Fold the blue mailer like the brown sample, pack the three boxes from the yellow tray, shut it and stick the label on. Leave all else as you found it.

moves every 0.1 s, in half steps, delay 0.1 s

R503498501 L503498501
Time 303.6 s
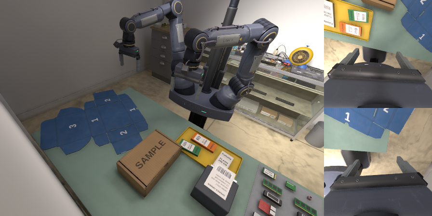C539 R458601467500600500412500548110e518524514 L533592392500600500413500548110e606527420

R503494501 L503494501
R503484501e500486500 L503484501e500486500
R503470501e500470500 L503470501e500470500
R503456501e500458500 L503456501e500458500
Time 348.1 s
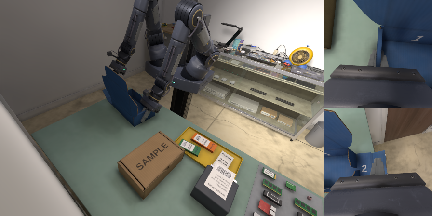C539 R425625461460584463432500574000e471501491 L483641394456580459432500573009e528519426

R474566536e436546470
R494582511e463572427
R502580499
R506558495
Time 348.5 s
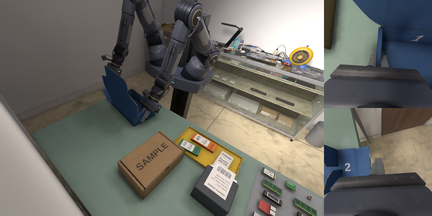C539 R421638465463586466432500573000e461513481 L483641394457580459432500573009e528519426

R512524488
R517498484
R518484485
R516480486
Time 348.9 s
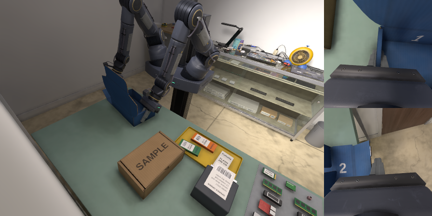C539 R423642463462586466432500574000e463515478 L483641394457580459432500573009e528519426

R516482486
R515484484
R515484484
R519486483500500500514
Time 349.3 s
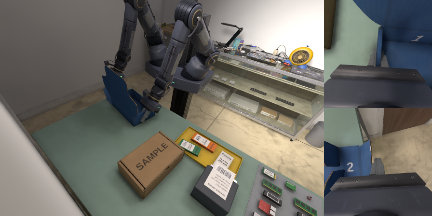C539 R426639460463586466432500573000e468512479 L483641394457580459432500573009e528519426

R522488481
R523492479
R524494476
R521486479498500501519
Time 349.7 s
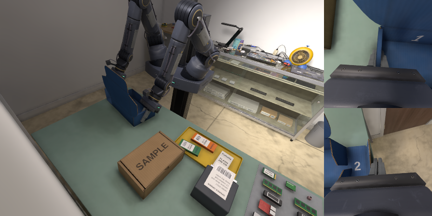C539 R430636456463586466432500573014e474510478 L483641394457580459432500573009e528519426

R519466483
R518454485495500504515
R519452483494500507500
R521458479494500507515
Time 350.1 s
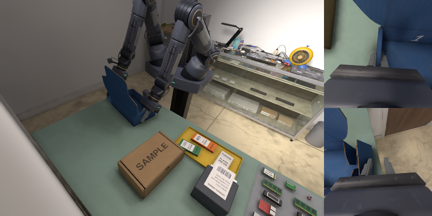C539 R433630453461585464432500574042e482505481 L483641394457580459432501573009e528519426

R526460475493500508500
R530470469493500508500
R534478465491500509500
R538490459493500508500
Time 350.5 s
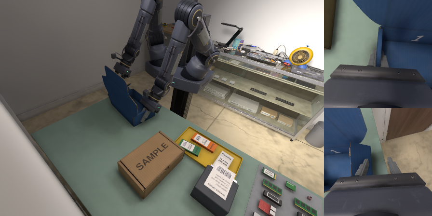C539 R440622446456580460433500574056e495504482 L483641394457580459432500573009e528519426

R541502455
R535508462
R520506480
hold
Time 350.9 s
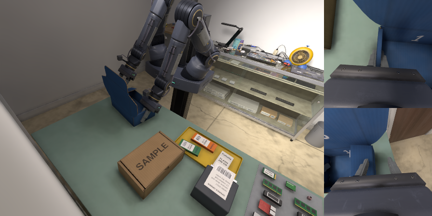C539 R446623439454578459433500574056e506507479 L483641394457580459432500573009e528519426

hold
hold
R498514496
R499528492
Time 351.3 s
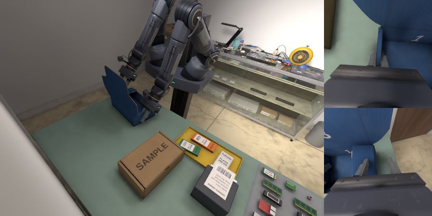C539 R446624439454578458433500574056e505508479 L483641394457580459432500573009e528519426

R496538491
R495542489500500500482
R496546486
R500548489503500501460
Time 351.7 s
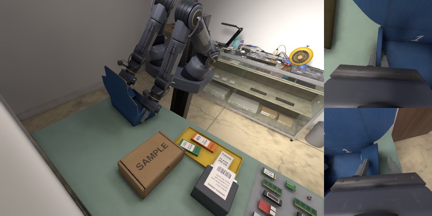C539 R446629435455578456432502573057e504513473 L483641394457580459431500573009e527519426

R496556495505500502460e511554457
R490562502509502500460
R480568514512504501469
R483542506506502504481 L499508498
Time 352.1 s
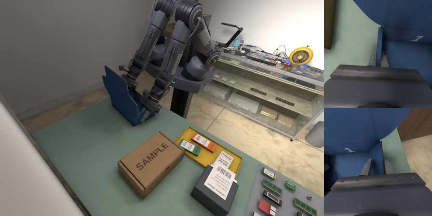C539 R447638433455578456432503573021e503521466 L483641394457580459432500573009e528519426

R490530507
R492530506
R491530509
R491528509
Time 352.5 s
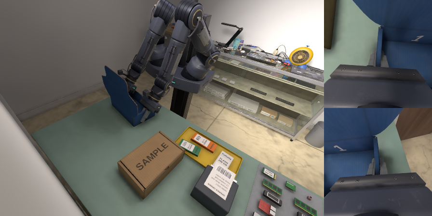C539 R445640434455578457432501573010e503523465 L483641394457580459431500573009e527519426

R490530507
R488532508
R488532508
R488532508
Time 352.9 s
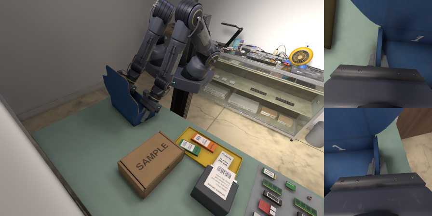C539 R446641434456579458432501573010e502523465 L483641394457580459431500573009e527519426

hold
hold
hold
hold
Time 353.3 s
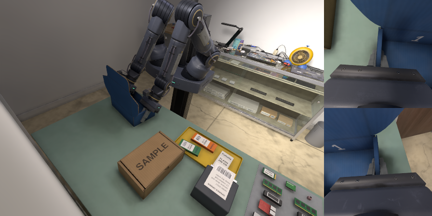C539 R446641434456580458432501573009e501523465 L483641394457580459431500573009e527519426

L497500499500500500500
hold
R487530506
hold
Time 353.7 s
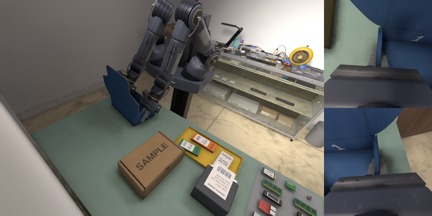C539 R446641434456580459432501573009e501523465 L484641394457581460431500573009e527519426

L498500501500500500500
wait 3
R490520502496502506497 L498500501500500500517
R493512499
hold
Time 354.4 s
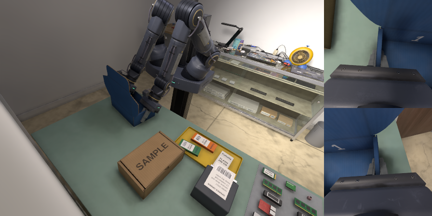C539 R446641434456580459432500573009e501523465 L484641394457581460431500573009e528518426

R492510497 L498496501498500501521
L499476503
L504452505500498496500
L511420506507496490500
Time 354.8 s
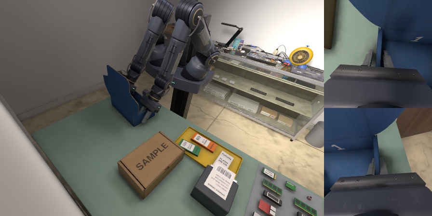C539 R446641434456580459432500573009e502523465 L483638394457581460431500573030e529514430

R495510498 L519404503514496487540
L547420483518494485500
L579454460519494483500
L598480445519494483500
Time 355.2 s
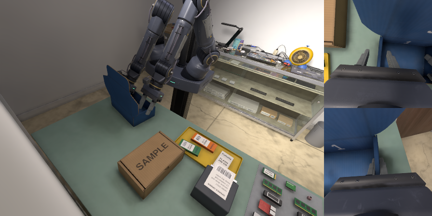C539 R446641434456580459432500573009e502523465 L491622392466588466429500570066e539502439

L600492439517496484500
L600496439515496484500
R495510498495500504500 L602496439515494484500
L599496438515494484500
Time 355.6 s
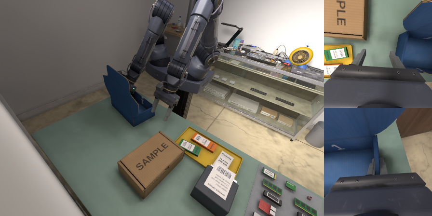C539 R446641434456580459432500573009e502523465 L511620380478595477427499568070e550501432

L598494436513496485500
L596494435514496487500
L595492433514496487500e518524461
L591492430514496487500
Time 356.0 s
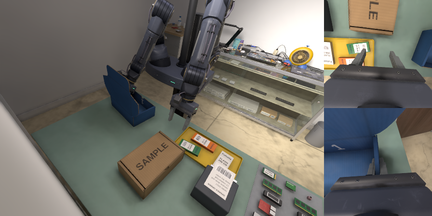C539 R446641434456580459432500573009e501523465 L532619366487598487424499566070e556505424

L589490431512496488500
L590490433511494486500
L588490436511494486500
L567492450508496490500
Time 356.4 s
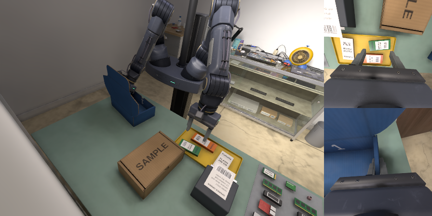C539 R446641434456580459432500573009e502523465 L551617351497600496422500563070e559512415

L548494465506498493500
L523496483503500497500
hold
hold
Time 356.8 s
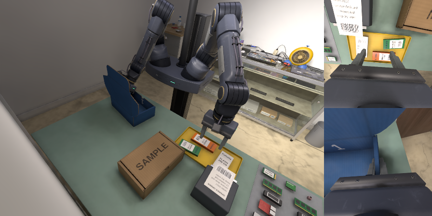C539 R446641434456580459432500573009e501523465 L560616344501600500422501562070e560516411

hold
hold
hold
L496498502
hold
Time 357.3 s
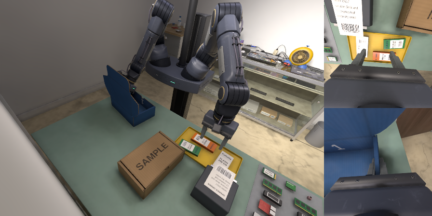C539 R446641434456580459432500573009e501523465 L559616344501600500422501562070e560516411

hold
hold
L513514499
L528530494500502500500
L547548487500504500500
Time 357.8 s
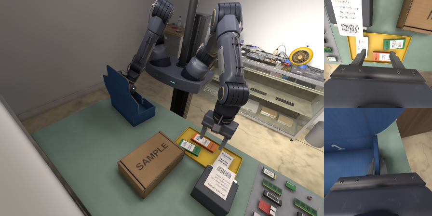C539 R446641434456580459432500573009e502523465 L561618344501600500422501562070e561518410

L560558482500506500500
L566566481500506500500
L562564483498506501500
L549560487
